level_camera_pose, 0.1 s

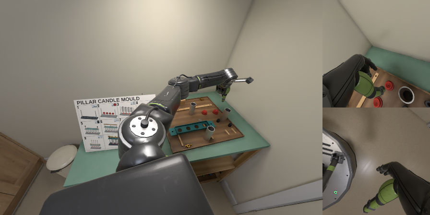R 194 988 -373, -74 67 1, 67 74 -8, 96, tips 15 -12 123, 21 106 124, 4 106 125, -13 107 122, -28 104 102. L 429 448 604, 12 99 -8, -39 -3 -92, 32, tips 15 -14 125, 15 -79 125, 6 -43 74, -10 -40 66, -21 -39 59. Base. Head 73 42. Camera 1425, 0 67 74, 100 0 0
R549747157426567501567574492096t500500500i500500500m500500500r500500500l500500500 L607612401512599492461497408032t500500500i500500500m500500500r500500500l500500500 B500500500 E500500

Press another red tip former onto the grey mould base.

L607620401512599492461497408035t500502500i500498500m500499499
